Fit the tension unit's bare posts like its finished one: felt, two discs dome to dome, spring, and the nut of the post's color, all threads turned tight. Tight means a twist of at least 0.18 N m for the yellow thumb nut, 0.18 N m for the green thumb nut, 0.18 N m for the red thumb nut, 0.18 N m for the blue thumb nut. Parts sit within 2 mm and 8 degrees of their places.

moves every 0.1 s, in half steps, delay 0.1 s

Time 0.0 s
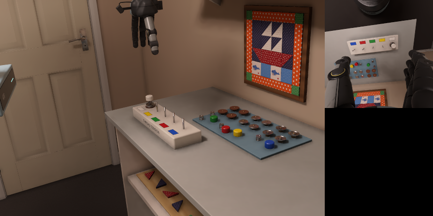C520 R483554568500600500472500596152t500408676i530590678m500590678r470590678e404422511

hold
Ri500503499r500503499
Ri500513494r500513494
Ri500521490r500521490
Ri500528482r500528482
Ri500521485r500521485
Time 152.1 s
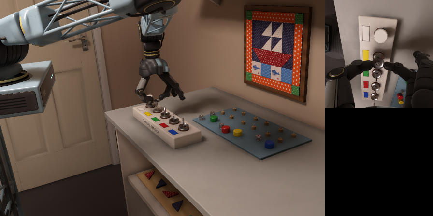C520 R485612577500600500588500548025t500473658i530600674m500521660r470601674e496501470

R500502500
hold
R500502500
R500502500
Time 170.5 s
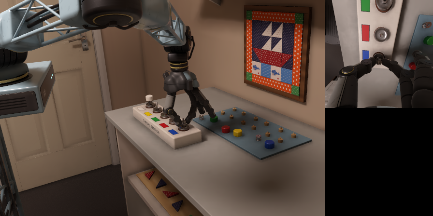C520 R509614528500600500588500548015t500480676i530599675m500518678r470603673e476503426

Rt500499499
R500496500t500494500i500502499m500505500r500501499
R500490500t500492500i500513492m500507500r500511493
R500470500i500515490r500516489
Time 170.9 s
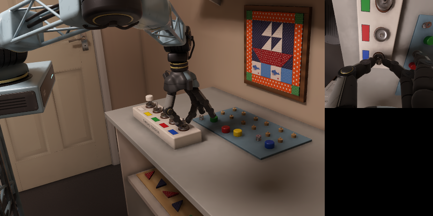C520 R509613528500600500588500548020t500477676i530600675m500521678r470604673e476502426

R503454508500498500500t500496500i500515490r500516488e495474504
R521450535500494500500i500515489r500510492e514482527
R540462564501488502500i500512491r500508493e537498555
R559480594499480503500r500508493e557514584
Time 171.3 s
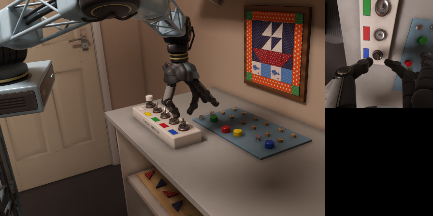C520 R511606531501600500587499549030t500472676i530616664m500526678r470618663e476498428

R569492609500474500500i500504497r500505496e564522600
R573498616499470498500e562526609
R572500617499468498500e557530611
R571504615499470498500i500501498e551534612
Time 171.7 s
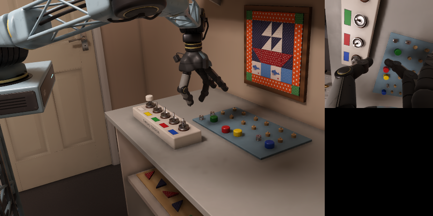C520 R526603555499600500575501566031t500472676i530623658m500526678r470624658e491504454

R568512607501474497500i500502498e543536608
R553532583501482497500i500503497e530536585
R536550553i500505496e521538558
R517556524501496497500e513536529
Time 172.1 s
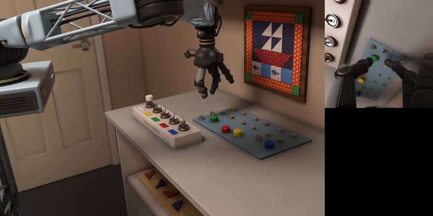C520 R539607575499600499563501577031t500472676i530622660m500526678r470624657e499512473

R506550506i500503497e506532504
R499540498
R499528498
R500514500
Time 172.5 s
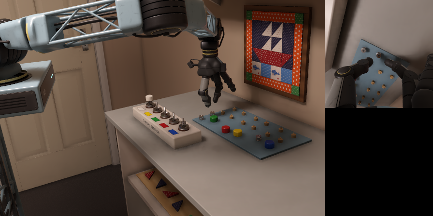C520 R540617577500600500562500578031t500472676i530625656m500526678r470624657e500517474

R500508500
Ri500499501
hold
hold
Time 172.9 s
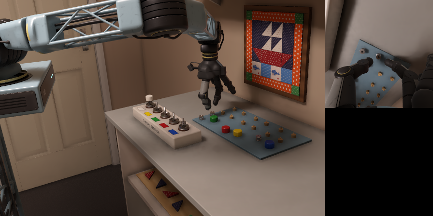C520 R540618577500600500562500578031t500472676i530625657m500526678r470624657e500518474

hold
hold
R500516500
R500530500
R500534500e503522501
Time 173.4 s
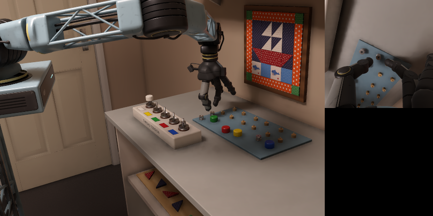C520 R540622577500600500562500578031t500472676i530624657m500526678r470624657e500519475

R500526500e502520499
R499520498
R500514500
R500508500
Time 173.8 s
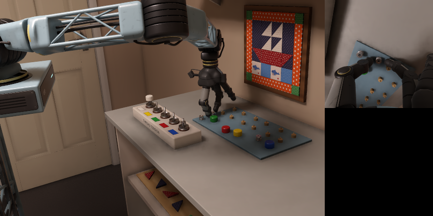C520 R540626577500600500562500578031t500472676i530624657m500526678r470624657e500522475

R500504500
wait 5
Rt500503500m500498500
Rt500505500m500496500
hold
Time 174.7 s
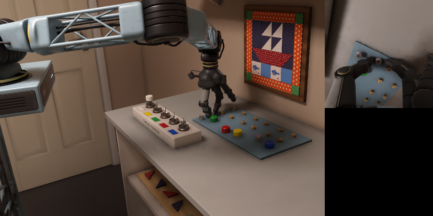C520 R540627577500600500562500578029t500473676i530624657m500525678r470624657e500522475

Rt500505500m500496500
Rt500505500m500496500
Rt500505500m500496500
Rt500505500m500496500
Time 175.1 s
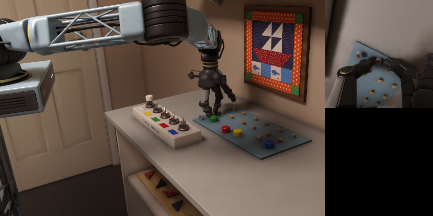C520 R540627577500600500562500578019t500478676i530624657m500521678r470624657e500522475

Rt500505500m500496500
Rt500501500m500500501
Rt500502499i500498501m500495498r500498501
Rt500505497i500493506m500491496r500495505
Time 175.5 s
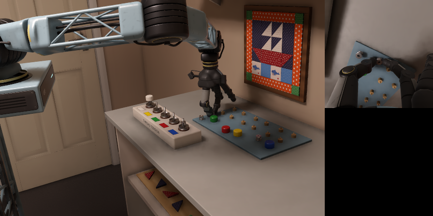C520 R540627577500600500562500578015t500481676i530624657m500520679r470624657e500522475

Rt500507497i500493506m500488495r500493506
R500490500i500492506r500492506
R500470500i500492506r500492506
R500440500i500492506r500492506e495468491
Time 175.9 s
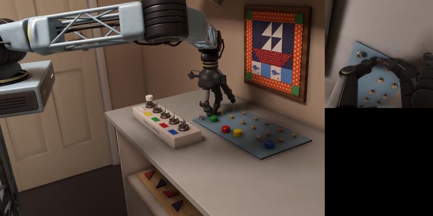C520 R540625577500600500562500578013t500482675i530616664m500518677r470616664e500520475

R499412498i500492505r500492505e492454490
R485406488500504500500i500492505r500492505e488446479
R464420470500508500500i500492505r500492505e482448455
R439444448501516502500i500492505r500492505e475452435
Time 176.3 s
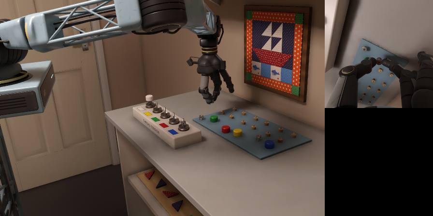C520 R538608576501600500564500577013t500482675i530607670m500518677r470607670e498510469

R417468428501524502500i500492505r500492505e467454418
R403486418499530503500e461460410
R398492416499534503500e458462411
R405498419499532503500e457466420
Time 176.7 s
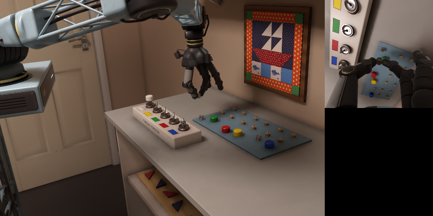C520 R521602561501600500577499564013t500482675i530599675m500518677r470599675e489501451

R417502430501526502500i500500499e459470432
R436506446501520502500e468484446
R452510460499512503500e478494463
R469514473499506503500i500497501
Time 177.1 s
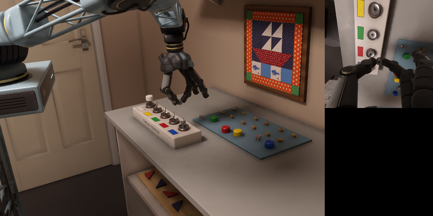C520 R505602548501600501587499550013t500482675i530597675m500518677r470598675e482496439

R482516485499504503500
R491514493
R497510497
hold
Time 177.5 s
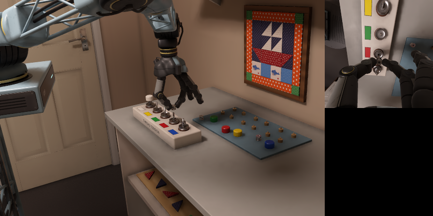C520 R501605544500600500588500548013t500482675i530595676m500518677r470598675e482497438

R500502500
hold
hold
hold
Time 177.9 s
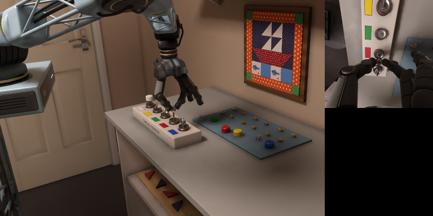C520 R501606544500600500588500548013t500482675i530595676m500518677r470598675e482497438

hold
R500502500
R500504500
R498506501
R498506501
R498506501
